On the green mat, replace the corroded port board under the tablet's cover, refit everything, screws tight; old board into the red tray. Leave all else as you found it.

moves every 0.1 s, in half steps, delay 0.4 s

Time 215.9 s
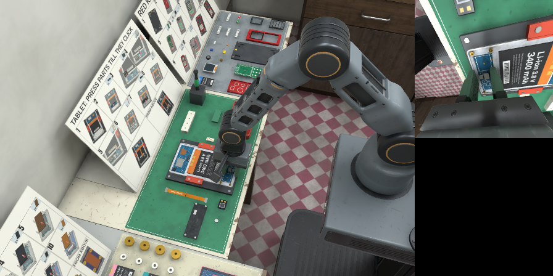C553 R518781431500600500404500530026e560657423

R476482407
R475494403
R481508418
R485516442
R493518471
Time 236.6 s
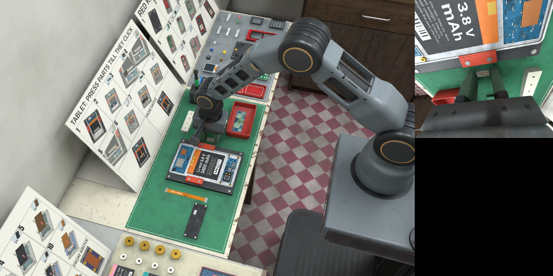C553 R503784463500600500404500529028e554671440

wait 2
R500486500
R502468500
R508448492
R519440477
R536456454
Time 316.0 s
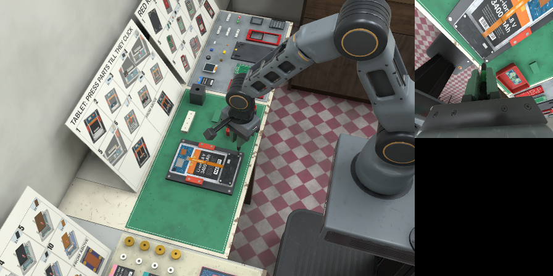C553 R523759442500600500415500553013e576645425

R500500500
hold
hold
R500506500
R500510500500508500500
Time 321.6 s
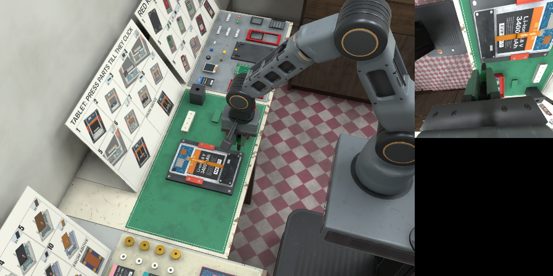C553 R523759442500600500400500508013e576646425

R500510502500508500500
R500508500500548500500
R500504500500592500500
R500504500500614500500
R498504500500620500500
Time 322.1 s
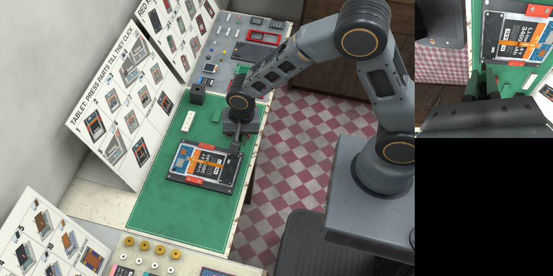C553 R523760442500600500400500503013e576646425

R498504500500620500500
R498504500500620500500
R500504500500620500500
R500504500500620500500
R500504502500620500500
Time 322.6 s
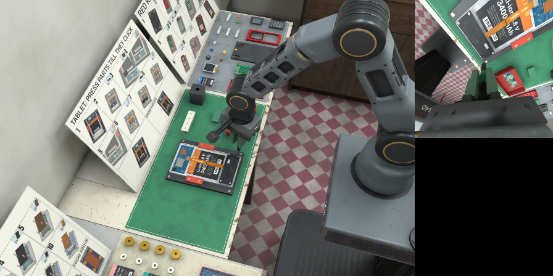C553 R523760442500600500438500578013e575646425

R500504502500620500500
R500504502500620500500
R500504500500620500500
R500504500500620500500
R500504500502620500500
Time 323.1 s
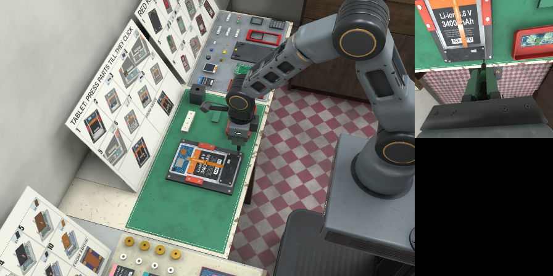C553 R523760443500600499540501592013e575646425

R500504500500620500500
R500504500500620500500
R502504500500620500500
R502504500502620500500
R500504500500620500500
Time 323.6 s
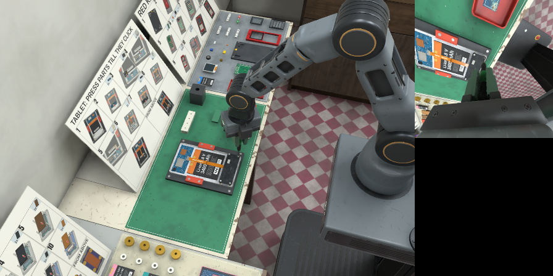C553 R523760443500600500600500507013e575646425

R500504500500620500500
R500504498502620500500
R500504498502612500500
R500498500500572500500
R500492500500520500500
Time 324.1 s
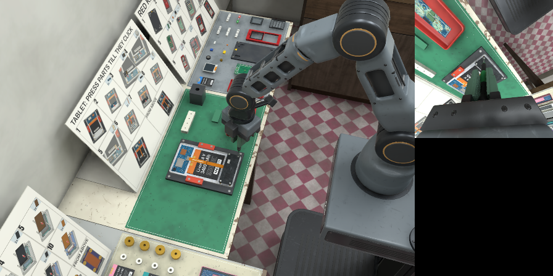C553 R523760443500600499553499415013e576646425

R500490500500458500500
R500494500500410500500
R500498502500388500500
R500500500498382500500
R500500500498380500500
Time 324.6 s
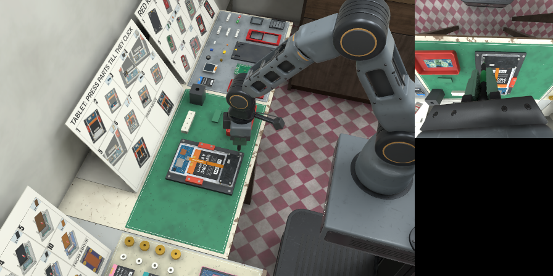C553 R523759442500600500497500400013e576645425

R499502502500382500500
R498500500500382500500
R498500500500382500500
R500500500498382500500
R500502500498382500500
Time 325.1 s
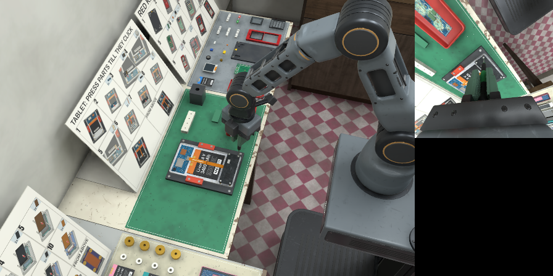C553 R523759443500600499584499446013e576645425

R500500500500382500500
R500500498500380500500
R500500498500382500500
R498502500500382500500
R500500500500382500500
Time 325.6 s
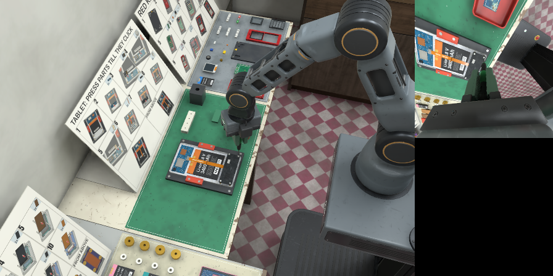C553 R523759443500600499587500549013e576646425

R500500500500382500500
R500500498500380500500
R500502498500380500500
R502500500500382500500
R502500500500382500500
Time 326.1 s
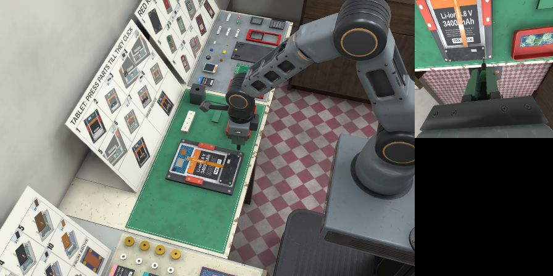C553 R523759442500600500497500600013e576646425

R500500500500382500500
R500500500500388500500
R500500500500430500500
R502500500500474500500
hold
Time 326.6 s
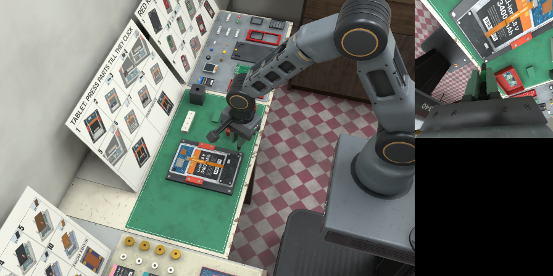C553 R523759442500600500410500543013e576646425

hold
R500504500
R498510500498508500500
R498508500500548500500
R498504500500592500500
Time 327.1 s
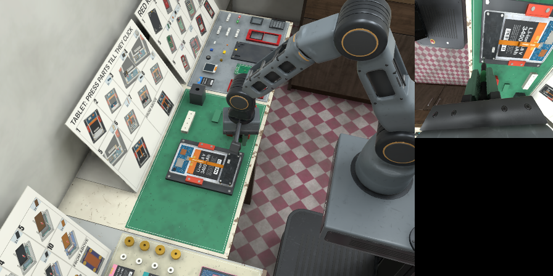C553 R523759442500600500400500502013e576645425

R498504500500614500500
R499504502500620500500
R500504500500620500500
R500504500500620500500
R500504500500620500500
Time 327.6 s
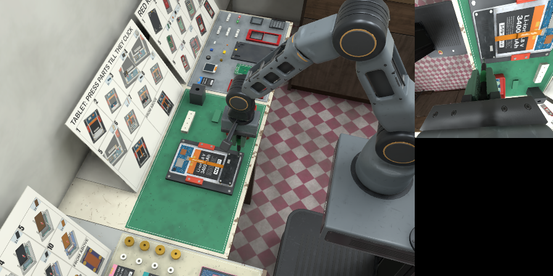C553 R523760442500600500411500545013e575646425

R500504502500620500500
R500504502500620500500
R500504502500620500500
R500504500500620500500
R500504500500620500500
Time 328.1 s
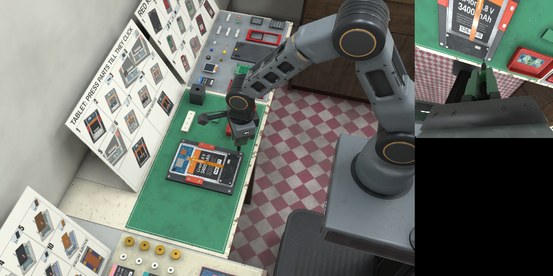C553 R523760442500600500498500600013e575646425

R500504500500620500500
R500504500500620500500
R500504500500620500500
R500504500500620500500
R500504500500620500500
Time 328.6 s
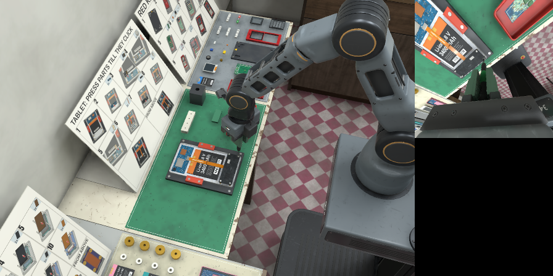C553 R523760443500600500588500548013e575646425

R500504500500620500500
R500504500500620500500
R500504500502620500500
R500504498502620500500
R500504498502612500500
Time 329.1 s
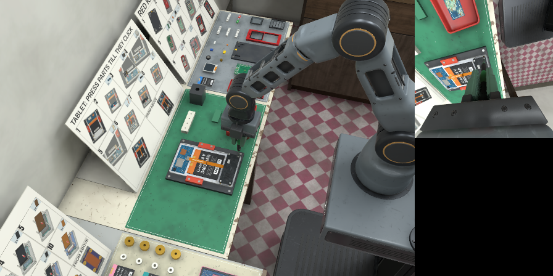C553 R523760443500600499584499445013e575646425

R500498500500572502500
R500492500500520502500
R500490500500458500500
R500494500500408500500
R498498500500386500500
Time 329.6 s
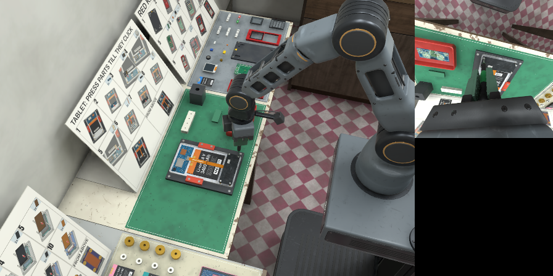C553 R523760442501600500496500400013e576646425

R500500502500382500500
R500500502500382500500
R500502500498382500500
R498500500500382500500
R498500500500382500500
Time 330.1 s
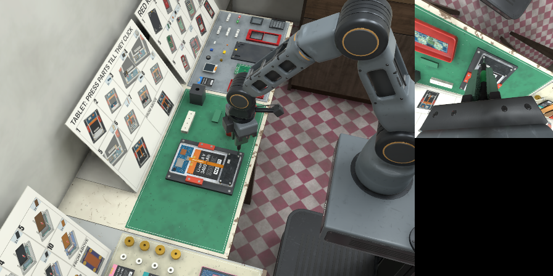C553 R523759442500600500554500416013e577645425

R500500500500382500500
R500502500500382500500
R500500500500380500500
R498500499500380500500
R498500499500382500500
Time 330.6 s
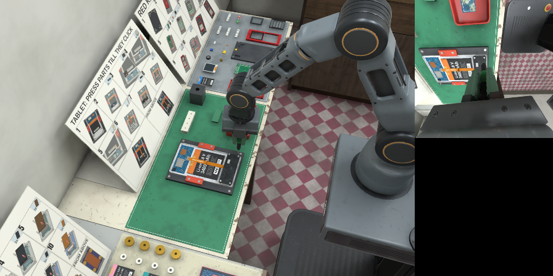C553 R523759443500600500600500508013e576645425

R500502498500382500500
R500500500500382500500
R502500500500380500500
R500500500500380500500
R500500500500382500500
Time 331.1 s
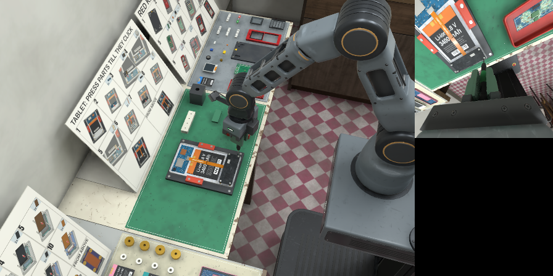C553 R523759442500600499539501592013e576646425

R500500500500382500500
R502500500500382500500
R502502500500382500500
R500500500500390500500
R500500500500430500500
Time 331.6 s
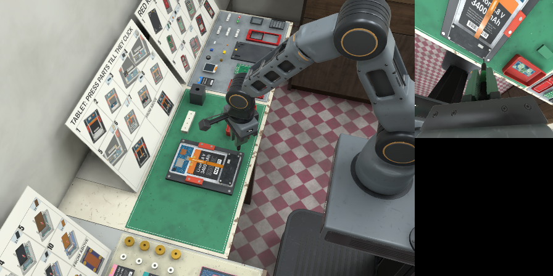C553 R523759442500600499437500578013e576646425

R500500500500472500500
hold
hold
R500504500
R500510500500506500500
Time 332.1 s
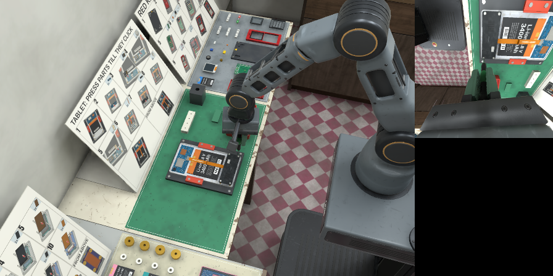C553 R523759442500600500400500503013e576646425

R500508500500538500500
R500504500500574500500
R500504500500594500500
R500504500500596500500
R500504500500598500500
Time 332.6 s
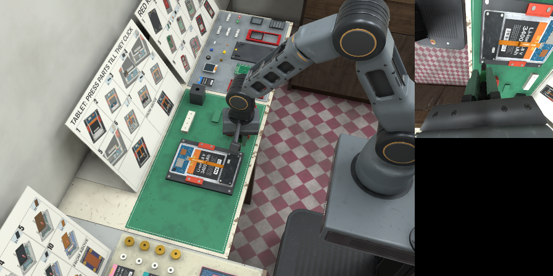C553 R523760442500600499400500507013e575646425

R498504500500598500500
R498504500500598500500
R500504500500592500500
R500504500500568500500
R500504500500542500500
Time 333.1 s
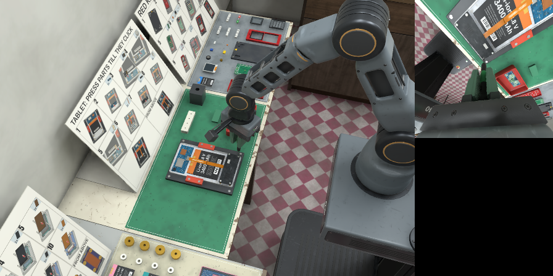C553 R523760442500600499439500579013e575646425

R500504500500526500500
R500504500500524500500
R500504500500524500500
R500504500500524500500
R500504500500524500500
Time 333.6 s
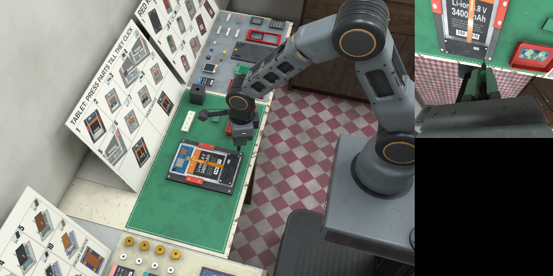C553 R523760442500600500495500600013e575646425

R500504500500524500500
R500504500500524500500
R500504500500524500500
R500504500500524500500
R500504500500524500500
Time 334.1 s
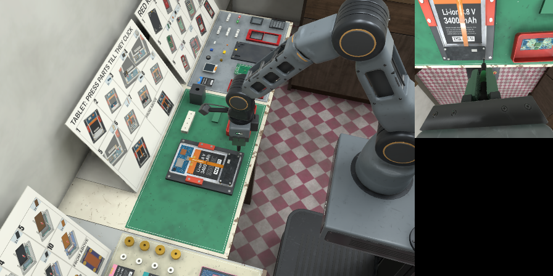C553 R523760442500600500516500599013e575646425

R500504500500524500500
R500504500498524500500
R500504500498524500500
R500500500500498500500
hold
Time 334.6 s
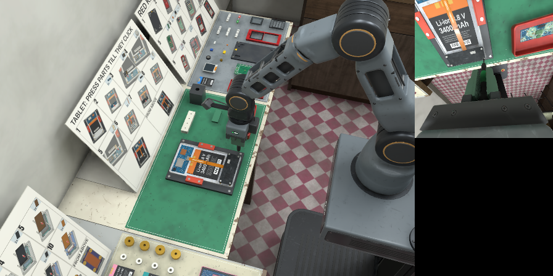C553 R523760442500600500537500593013e575646425

hold
hold
hold
R500494500500496500500
R500488498500488500500
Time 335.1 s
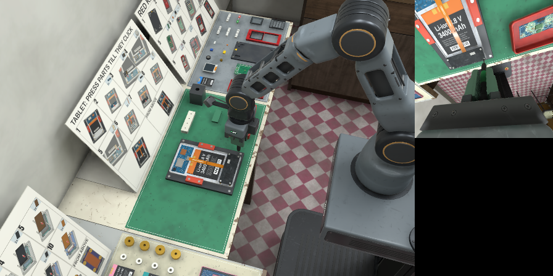C553 R523760442500600500541500591013e575646425

R497484486500474500500
R493486471500456500500
R488488454500428500500
R485492442500404500500
R484494436500392500500
R482494437500392500500
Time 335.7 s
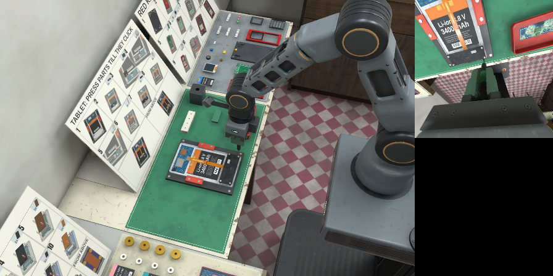C553 R522758441500600500528500596013e577645423

R482496439498390500500
R486498446498392499500
R491502465500406500500
R496506485500422500500
R500506498500448500500
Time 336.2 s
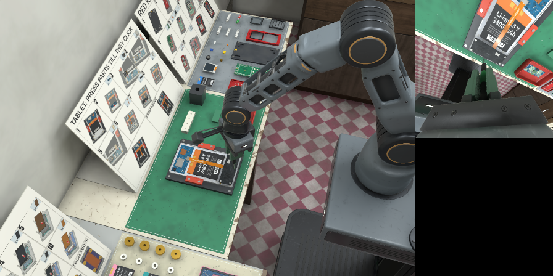C553 R518756425500600500443500582013e576645417

R500504502500472500500
R500502500500488500500
hold
R500500500
hold
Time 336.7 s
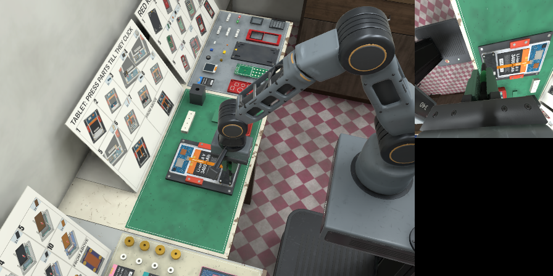C553 R516757419500600500403500526013e575645415

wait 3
R500506500
R502512501
R502512501
R500508500
R500508500
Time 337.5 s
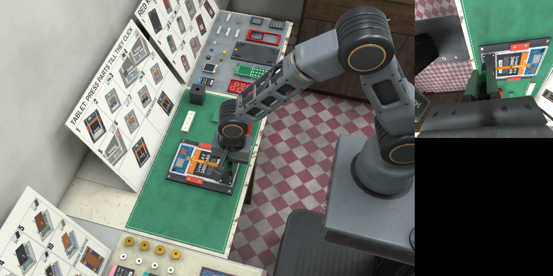C553 R516757419500600500403500523013e574646415

R500508500500506500500
R500506500500542500500
R500506500500574500500
R500504500500558500500
R500504502500524500500
